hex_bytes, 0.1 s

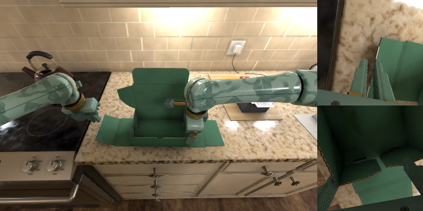R 116 441 309, 1 99 16, 6 -16 99, 103. L -264 446 356, 13 97 21, 99 -13 -1, 11. Base. Head 0 46. Camera 512, 0 72 70, 100 0 0

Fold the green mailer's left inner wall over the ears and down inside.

8008008008008008001208087D18B47E08867EBF00800800800800800
